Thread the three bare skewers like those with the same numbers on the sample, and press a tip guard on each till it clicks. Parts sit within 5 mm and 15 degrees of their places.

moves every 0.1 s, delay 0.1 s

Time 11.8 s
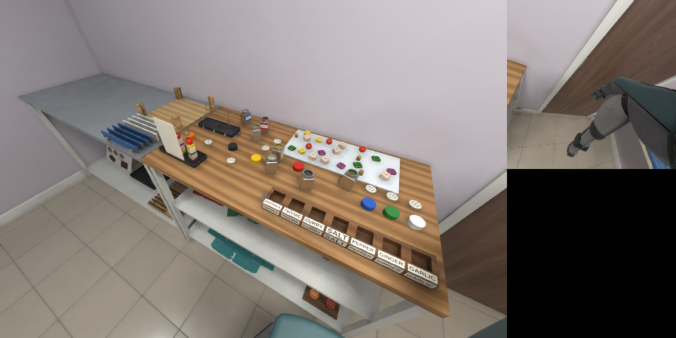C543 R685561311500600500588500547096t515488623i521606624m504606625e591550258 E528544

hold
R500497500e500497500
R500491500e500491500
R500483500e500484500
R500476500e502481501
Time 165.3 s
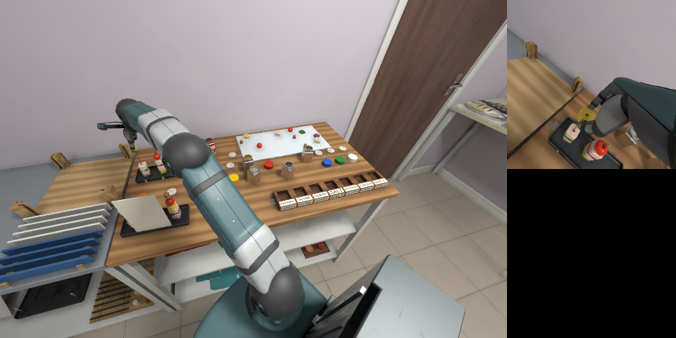C544 R369623408475596488457500591014t515525624i515565626m506545563e460568328 E458544

R500501500
hold
hold
R499504501501500500500
R499508501
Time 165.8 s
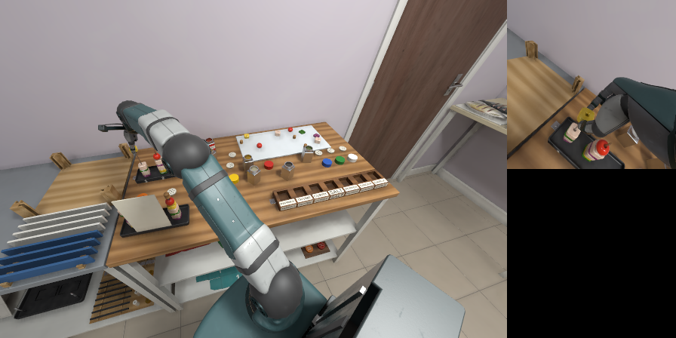C544 R369624408475596488458500591014t515525624i515565626m506545563e460568328 E458544

R499509501
R499508501
R500511500
R501515500500500501500
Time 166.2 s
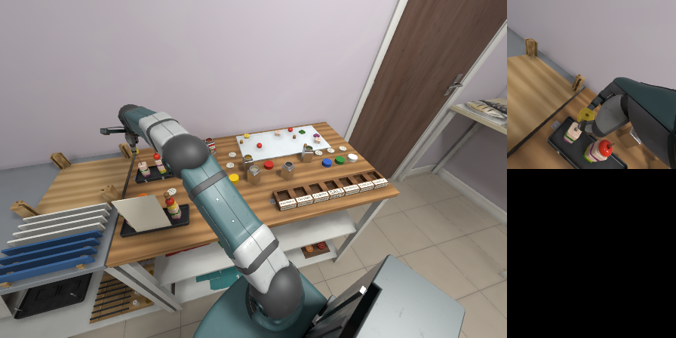C544 R368628409475596489457499590014t515525624i515565626m506545563e460569328 E458544

R501517500499503503500
R501519500498506505500
R502521500497508507500
R502522500497509508500
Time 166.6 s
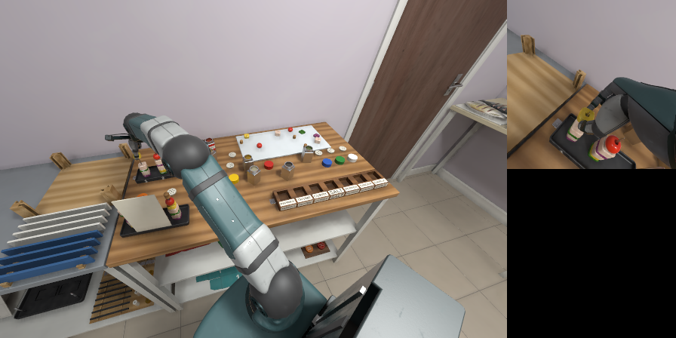C544 R368635409471595489461499592014t515525624i515565626m506545563e460569328 E458544

R502519500498507507500
R502514500499505505500t501507498i501494498
R501508500499503503500t500502500i500498500
Rt500499500i500501500
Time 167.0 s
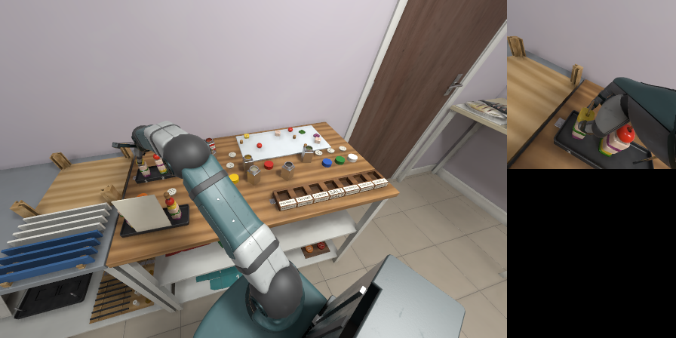C544 R369643409461591489471499596014t515525624i515565626m506545563e460569328 E458544

R500501501t500497500i500503500
Rt500495500i500505500
Rt500493500i500509500m500499505
Rt500496500i500507500m500498507
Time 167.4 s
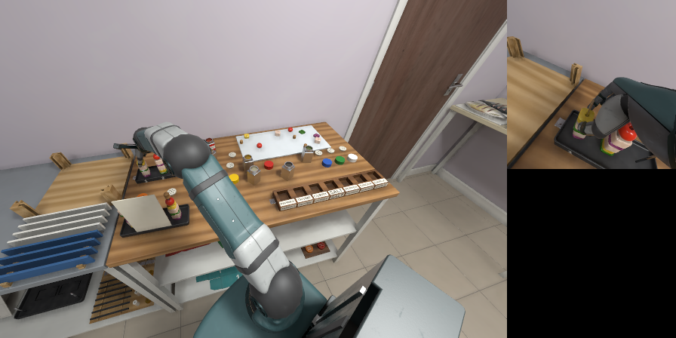C544 R369644409460591489472499596021t515521624i515569626m506545563e460569329 E458544

Rt500499500i500503500m500499509
R500498500t501500500i500502500m500500506
R500491500m500501504
R500481500
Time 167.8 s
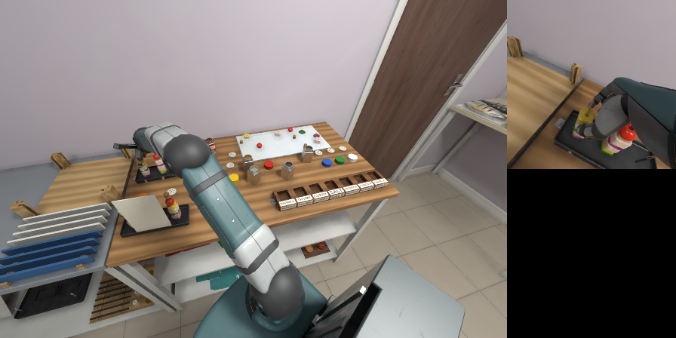C544 R369643409460591489472499596025t515519625i515575626m506543572e460569328 E458544

R501466500m500500502
R503456500
R511457503500501500500
R522466508500502499500
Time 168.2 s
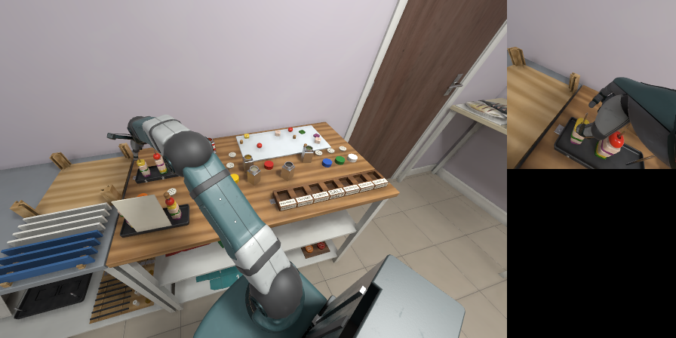C544 R369631409459591489472499596026t515518625i515576626m506543574e462565326 E458544

R537479513500504498500
R548491516500506498500
R554500518500507499500
R554507519500507498500
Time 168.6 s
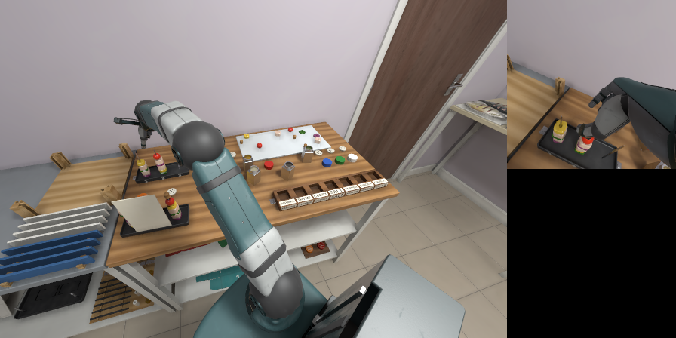C544 R383621414461592492478499598026t516518625i515576626m506543574e470558325 E458544

R553511519500507498500
R553513520500507498500
R554514519500507498500
R554514519500507498500
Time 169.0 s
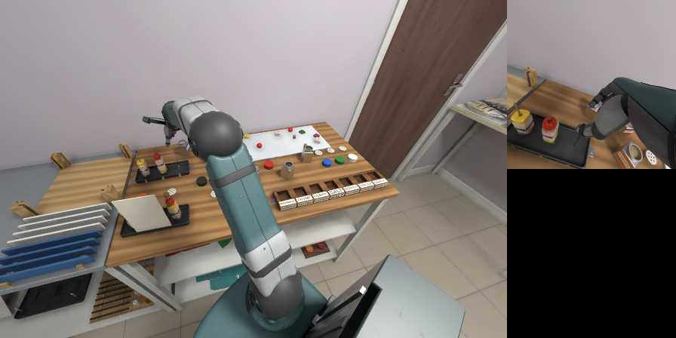C544 R409625423462593497490499599026t516518625i515576626m506543574e481553325 E458544

R554515519500507498500
R554515519500507498500
R554515519500507498500
R554514519500508498500
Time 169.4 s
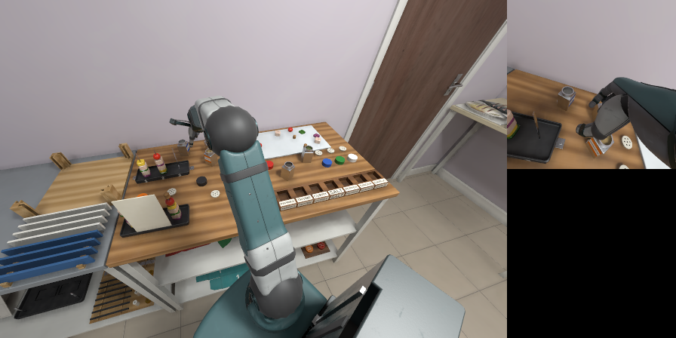C544 R428631430464593500499499600026t516518625i515576626m506543574e486552326 E458544

R554514519500508498500
R554515519500508498500
R554515519500508498500
R554515519499508498500
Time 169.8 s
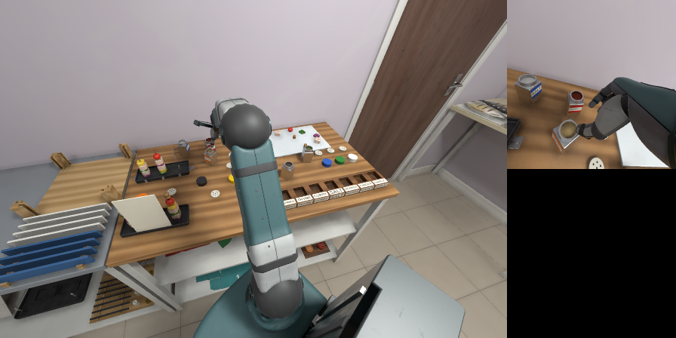C544 R450637438467594504511499599026t516518625i515576626m506543574e492553330 E458544

R554514519499507498500
R554514518500507498500
R555515518500507498500
R554514519500508498500
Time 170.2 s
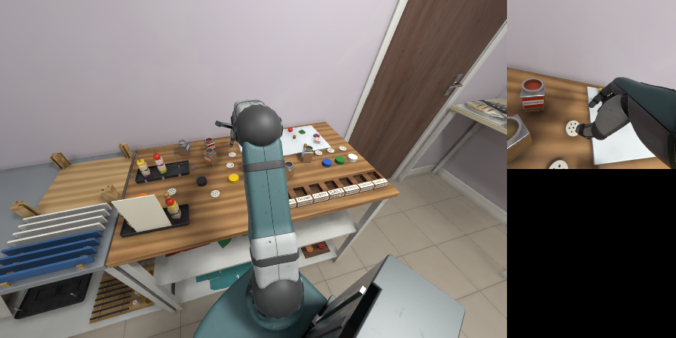C544 R475644447470595507523500597026t516518625i515576626m506543574e501557337 E458544

R552514518499507498500
R549513516499506498500
R540510513500505499500
R529507509500504499500
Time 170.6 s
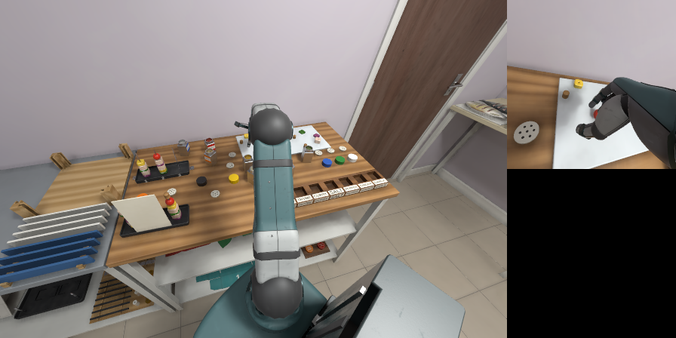C544 R494650454473596508531500595026t516518625i515576626m506543574e506561341 E458544

R517504505
R507502502
hold
hold
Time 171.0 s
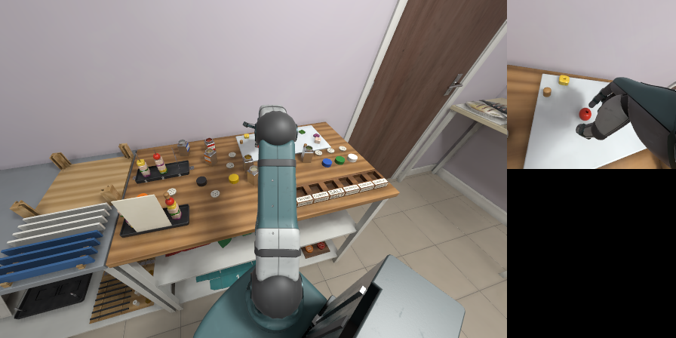C544 R502652456474596509535500594026t516518625i515576626m506543574e508564344 E458544

hold
hold
R501495502
R502492506500501500500
R504502511
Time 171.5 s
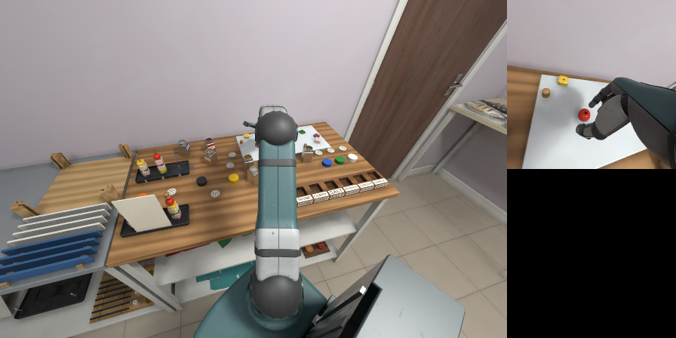C544 R502650458474596510535500594026t516518625i515576626m506543574e509564344 E458544

R505515513500501500500t499505500i500493500
R503523509
R501523503t499505500i500493500
R500516500t500505500i500493500
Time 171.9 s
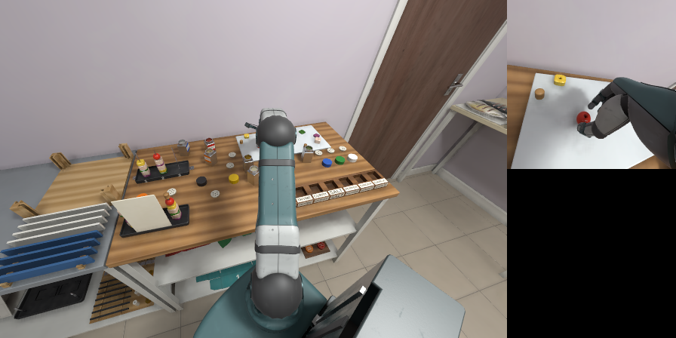C544 R504657461474596509536501593019t515522625i515570626m506543574e509568348 E458544

R500508500t500504500i500493500
Rt500505500i500492500
R500501500t501503499i501495498m500500499
Rt501507498i502491497m500500497
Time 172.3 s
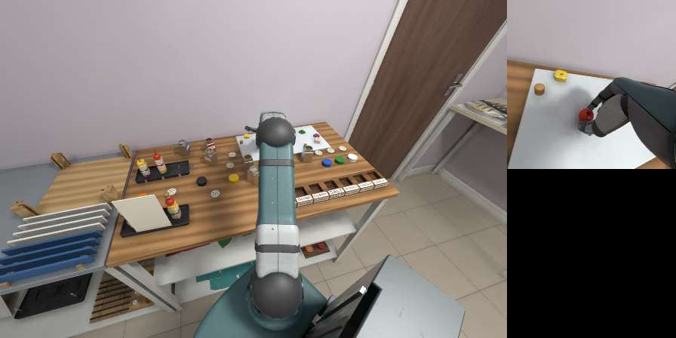C544 R504660462474596510536500593015t515525625i515566627m506543574e509570349 E458544

Rt501510497i502490496
Ri501492498m500500497
Rt500511498i500492498m500500497
R500499500t500510498i501492498m500500497
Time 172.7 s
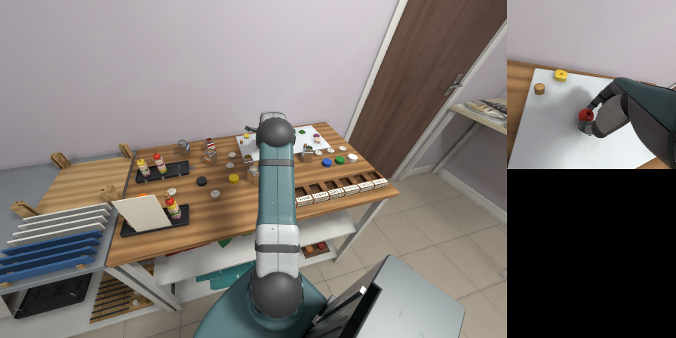C544 R504660461474596510536500593014t515525624i516564625m507544571e509570349 E458544

R500493500
R498485499m500500497
R490475496500498500500
R479469492500497500500
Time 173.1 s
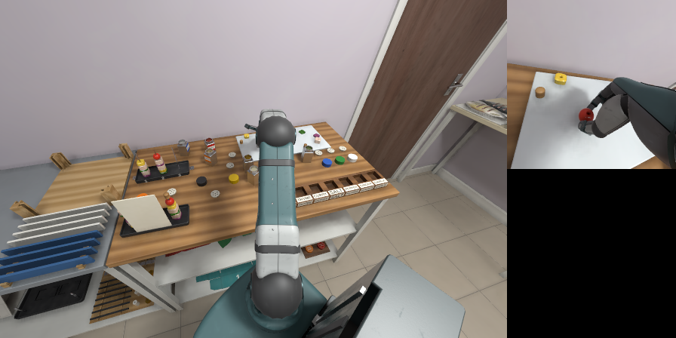C544 R502654461474596510535500594013t515526624i515565625m507544567e508567347 E458544

R466471487500495500500i501491498m500500497
R457476484500493500500
R452481482500492500500
R450485482500492500500m500501498
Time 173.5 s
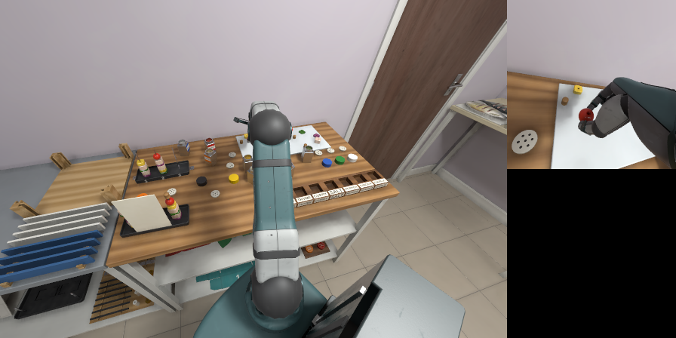C544 R488644455473596508528500596013t515526624i515565626m507544565e505562342 E458544

R449487481500491500500
R448487481500491500500
R448487481500491500500
R449488481499491500500
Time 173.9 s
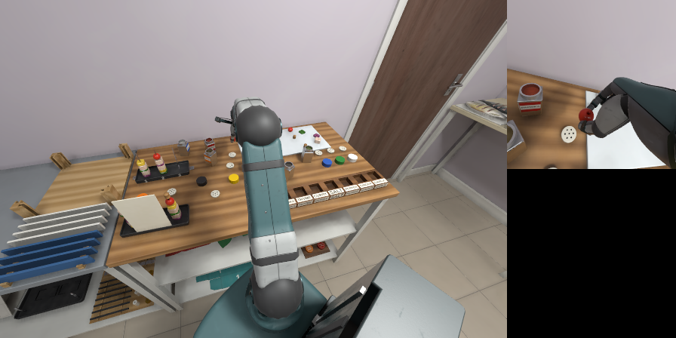C544 R467638447473596505515499599014t515525624i515565626m507545563e498557336 E458544

R449488481499491500500
R448487482500491501500
R448488481500491501500
R448488481500491500500
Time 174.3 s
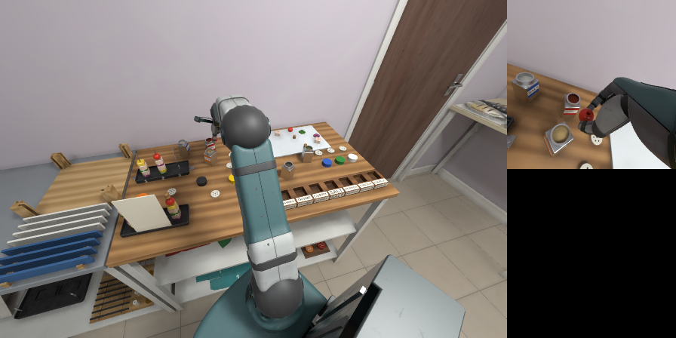C544 R446633439472596501502500600014t515525624i515565626m507545563e491554332 E458544

R448487481500491500500
R448487480500491500500
R449488480500491501500
R449488481500492501500
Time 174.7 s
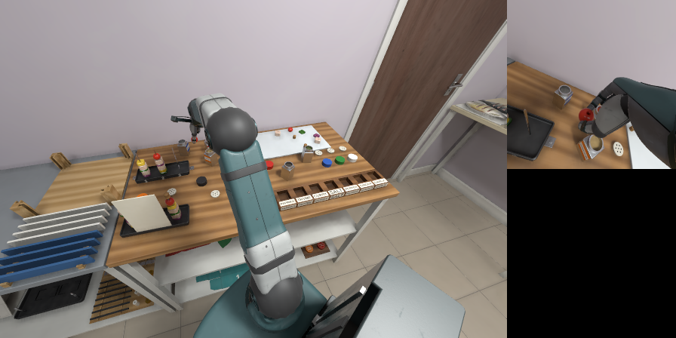C544 R425628431473596497488500599014t515525624i515565626m507545563e485554328 E458544

R448488481500491500500
R448488480500491500500
R449488480500492500500
R449487480500492501500
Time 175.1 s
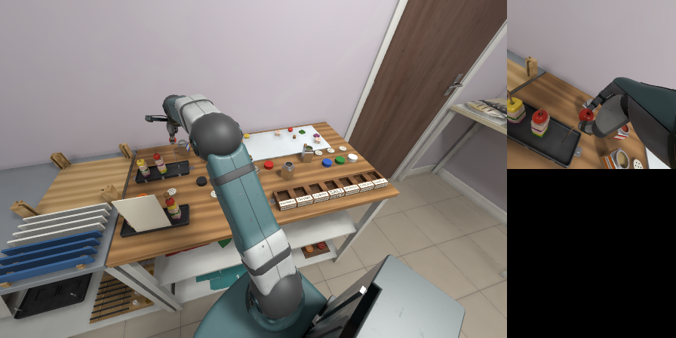C544 R404623423473596494476500597014t515525624i515565626m507545563e478556327 E458544

R449489481500492500500
R450491481500492500500
R454494482500493500500
R459498484500494501500
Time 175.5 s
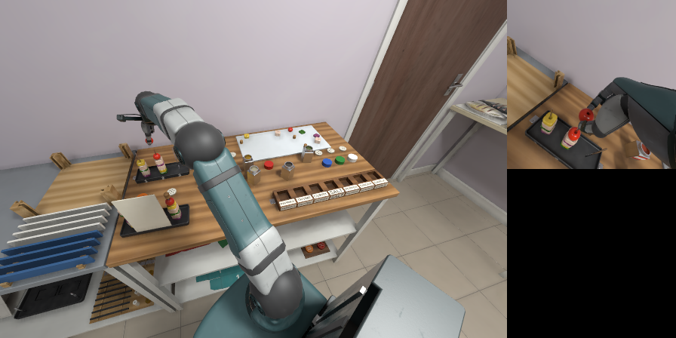C544 R383619415475596490464500593014t515526624i515565626m507545563e469561327 E458544

R467504487500495501500
R474508490500496501500
R484510493
R492510497
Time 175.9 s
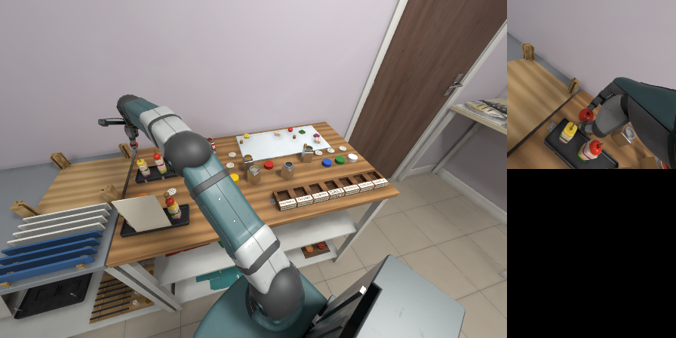C544 R370620410475596489458500591014t515526624i515565626m507545563e461567328 E458544

R497507499
R499503499
R500501499
hold
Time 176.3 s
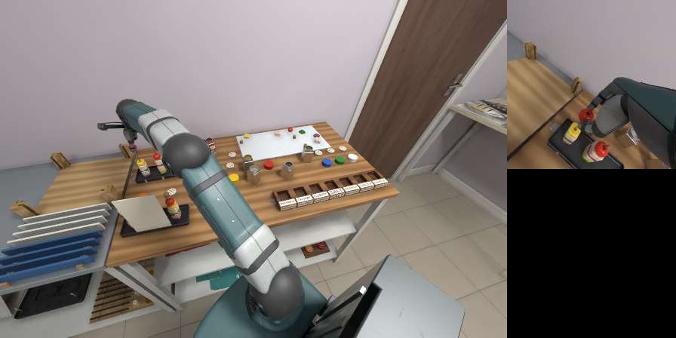C544 R369623409474596489458500591014t515526624i515565626m507545563e460569328 E458544

hold
R500505500
R500509500
R500511500
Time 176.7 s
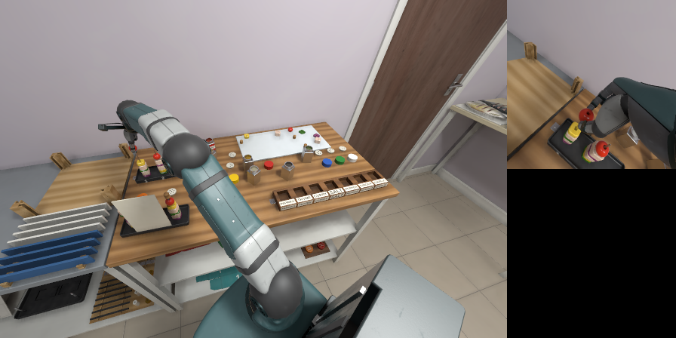C544 R368625409474596489458500591014t515526624i515565626m507545563e460569328 E458544

R500511500
R500515500
R501522500
R500525500
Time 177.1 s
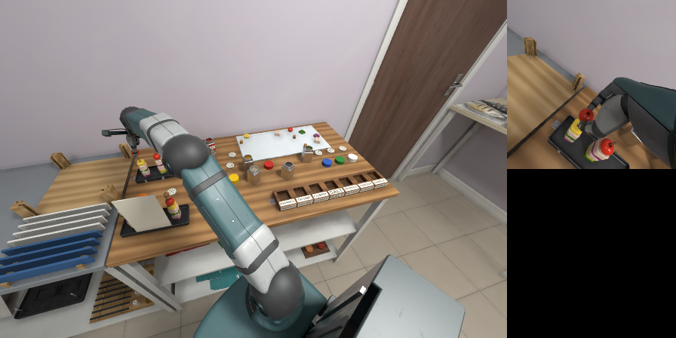C544 R368630409474596489458500591014t515526624i515565626m507545563e460569328 E458544

R500523500t501507498i501493498
R500515500t500502500i500498500
R501506500t500499500i500501500
R501501500t500497500i500503500
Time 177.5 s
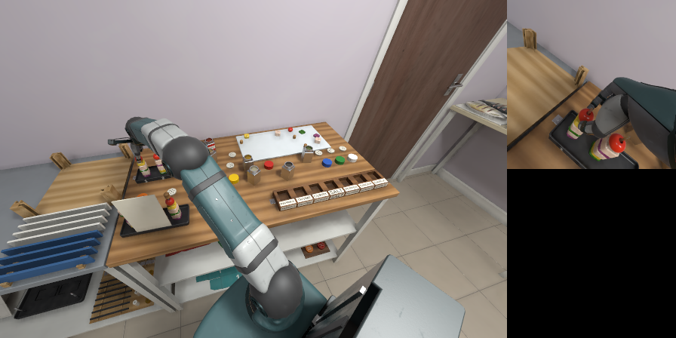C544 R369639409474596489458500591015t515525624i515565626m507545563e459571329 E458544

Rt500495500i500505500
Rt500493500i500510500m500499505
Rt500497500i500507500m500498507
Rm500498508
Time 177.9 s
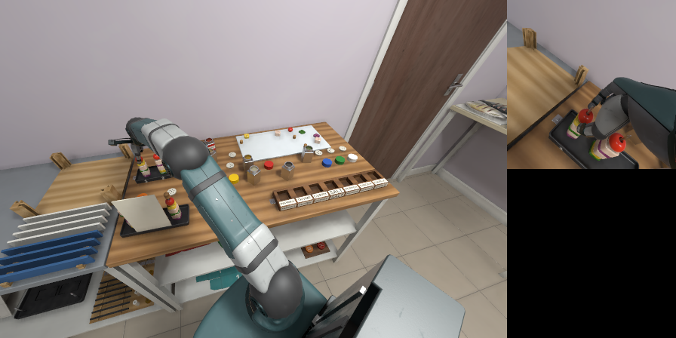C544 R369639409474596489458500591024t515519624i515573626m507544565e459571329 E458544

R500499500m500500506
R500493500m499501504
R500485500
R500473500m500500502
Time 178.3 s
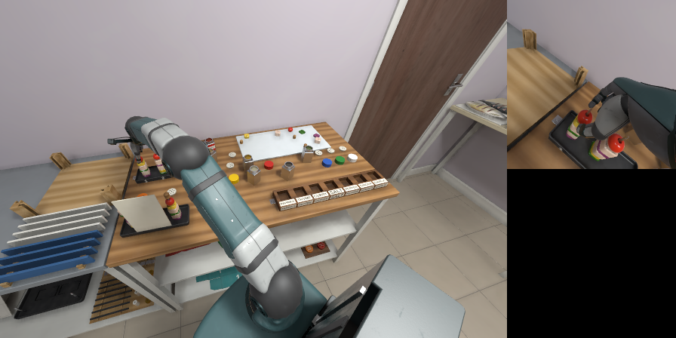C544 R369637409474596489458499591025t515519624i515575626m506543573e459571329 E458544

R500466500i500499500m500500501
R500468500
R500476500
R500486500
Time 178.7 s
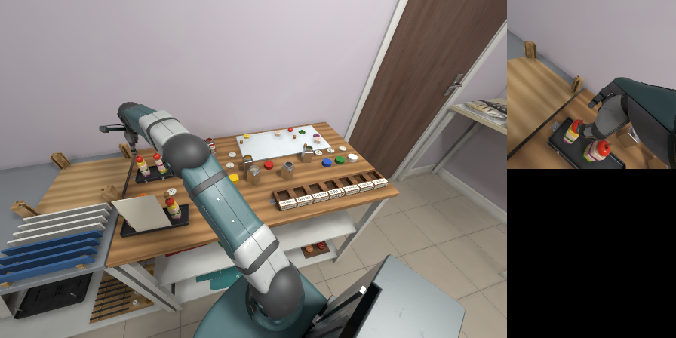C544 R369624409474596489458499591025t515519624i515574626m506543574e460569328 E458544

R500494500
hold
hold
hold
hold
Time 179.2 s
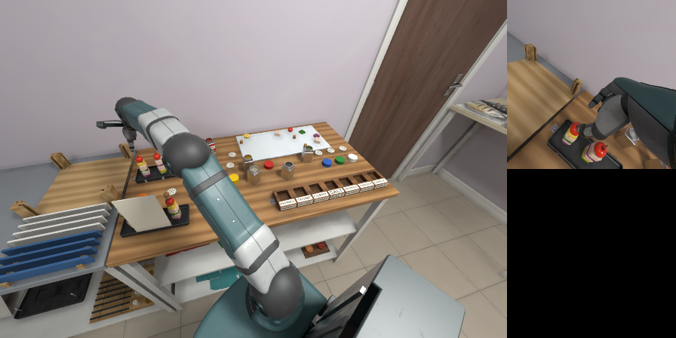C544 R369621409474596489458500591024t515519624i515574626m506543574e460568328 E458544

Rt500497501i500505501m500500505
Rt500487502i502515502m499504521
Rt500477500i505524500m498525542
Rt500474498i505522498m498549544
Rt500480497i507517497m501558529
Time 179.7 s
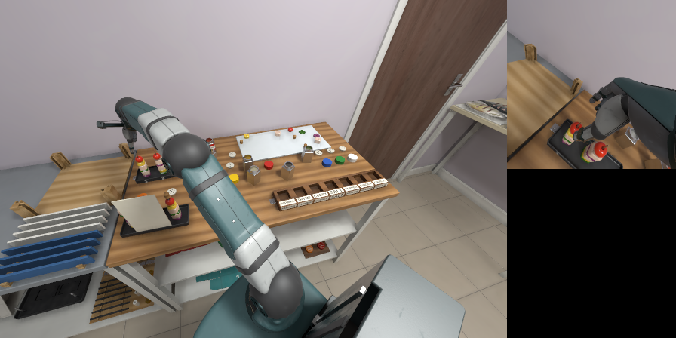C544 R369622409474596489458500591056t515503626i518593627m505554607e460568328 E458544

Rm502537509
Rm502520501
hold
R501499500t500505501i500493501m500493500
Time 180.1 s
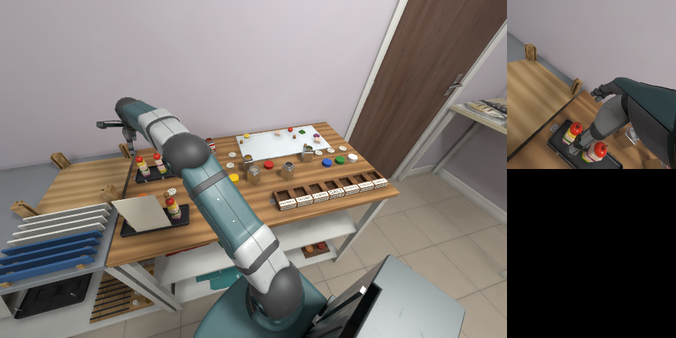C544 R369622409474596489458500591096t515488623i524606624m506604626e460568328 E458544

R503493502500499499500t500512501i500486501m500489499
R508488505501500499500t500515501i500486500m500489499
R523490512501501498500t500513500i500489500m500488500
R538495519502503498500t500512500i500488500m500488500
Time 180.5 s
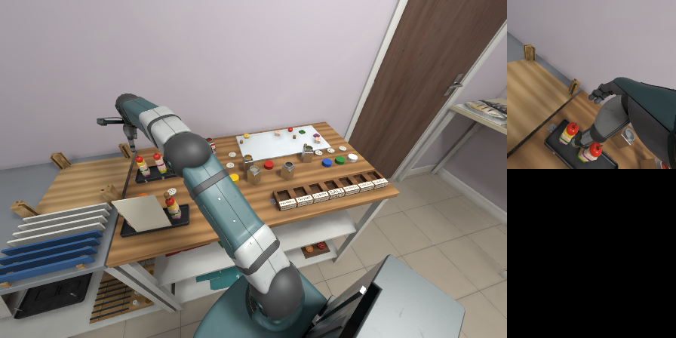C544 R373618412476597490458499591073t515503624i524590625m506592625e463567328 E458544

R546502523502503497500t500513500i500487500m500488500
R549510525501504496500t500513500i500488500m500488500
R549515526501504496500t500511500i500488500m500488500
R550516526502504497500t500510500i500495500m500489500
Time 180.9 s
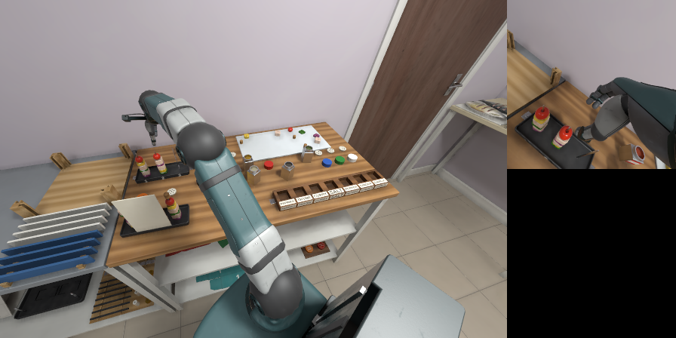C544 R391621421479598493463499593047t515515624i524577625m506578625e469563329 E458544

R550516526502504497500t500508500i500495500m500495500
R550516526501504496500t500502500i500497500m500497500
R550517526501504496500t500499500i500499500m501500500
R550518526501504496500t501503499i500497499m500497499
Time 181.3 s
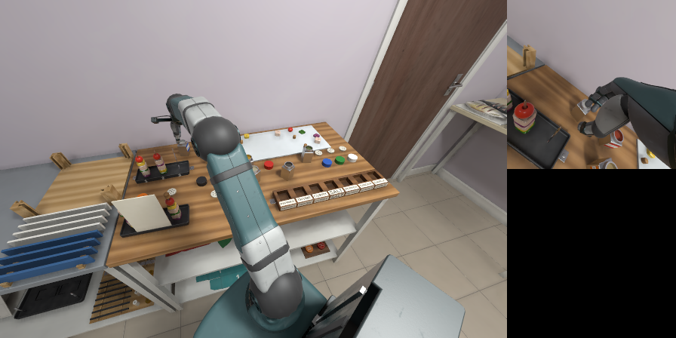C544 R411628431484599496468499595032t515523624i524570625m506570625e476561332 E458544

R550517526501504496500t500502500i500499500m500499500
R550517526501504496500t500503500i500498500m500499500
R550517526501504497500t500506499i499497500m500498500
R550517526501504497500t500500501i500501500m500500501
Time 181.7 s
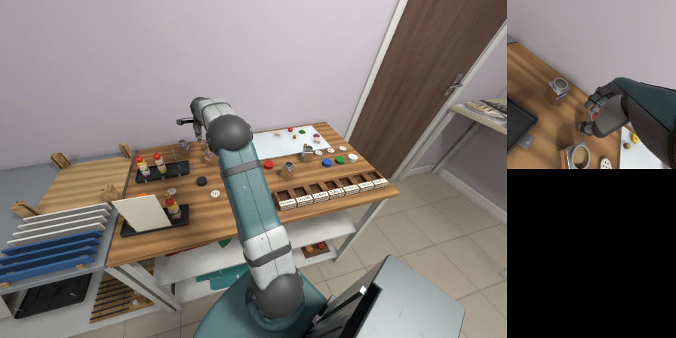C544 R435636444489599498475499597027t515526624i524568625m506568625e484563338 E458544

R550516526501504496500t500499500i500501500m500501500
R550516526501504496500
R550517526500504496500
R550517526500504496500
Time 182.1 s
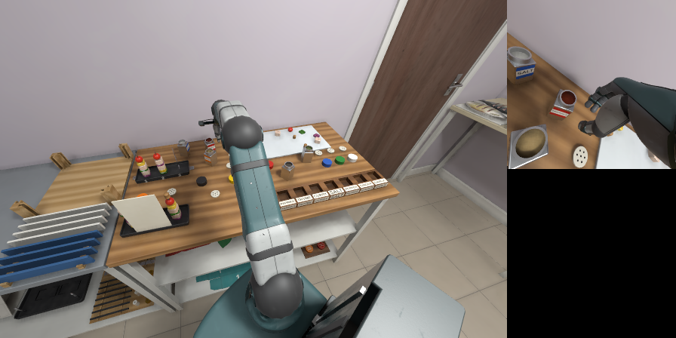C544 R453642454494600500480499598029t515525624i524569625m506569625e489566343 E458544

R549516525501503497500
R546515524501503497500
R537512519500503497500
R527509514
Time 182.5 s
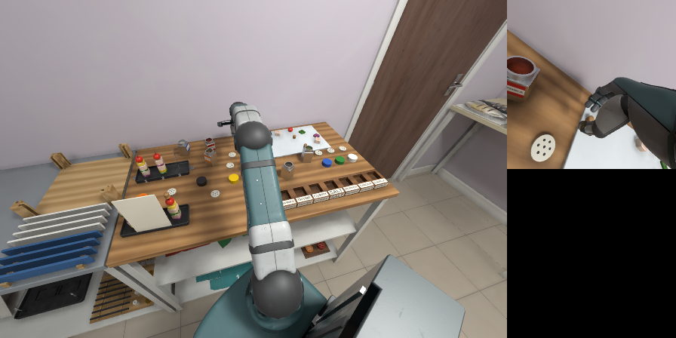C544 R472649464499600500484500599029t515525624i524569625m506569625e495574351 E458544

R516505508
R508502503
hold
R501499500500500500500
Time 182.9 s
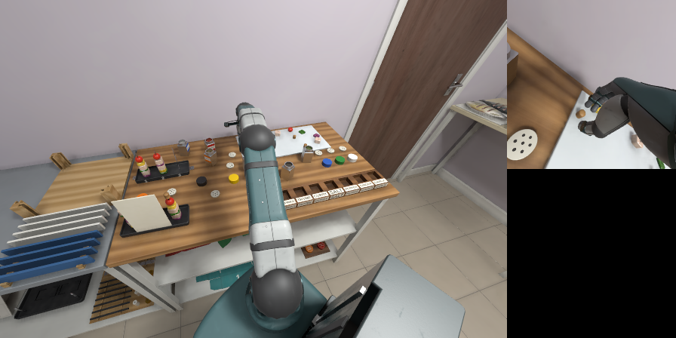C544 R478651467500600500486500599029t515525624i524569625m506569625e498578354 E458544

hold
R500500500
R499501501
R499503503
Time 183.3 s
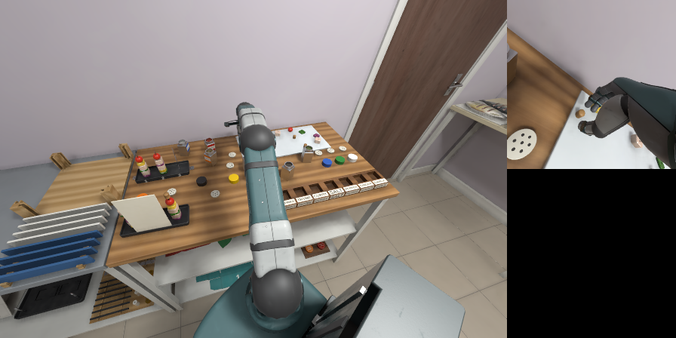C544 R478651467500600500486500599029t515525624i524569625m506569625e498578354 E458544

R499507507
R499513510
R499517511t500504500i500496500m500496500
R499517507501500500500
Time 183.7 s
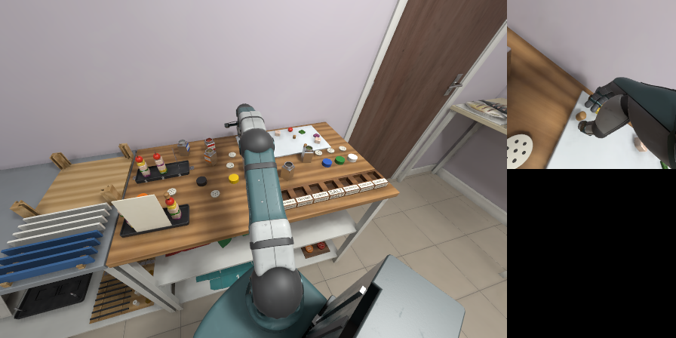C544 R478655470500600499486501599029t515525624i524569625m506569625e498583356 E458544

R500514502t500504500i500496500m500496500
R500509500t500504500i500495500m500496500
Rm500496500
R500501500t500503500i500495500m500496500
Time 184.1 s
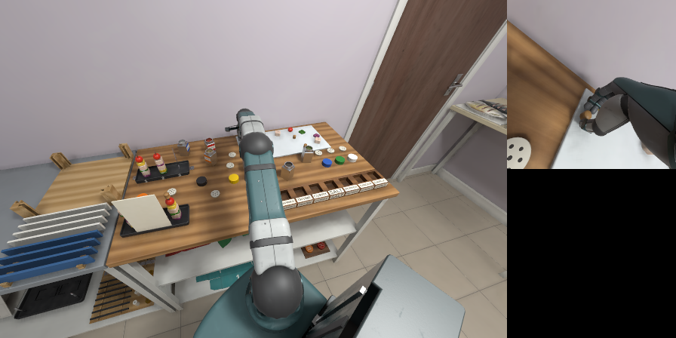C544 R478660471500600500486500599018t515530624i524563625m506564625e497587358 E458544

Rt500503500i500495500m500496500
Rt500503500i500495500m500496500
Rt500499500i500499500m500496500
Ri500501500m500495500
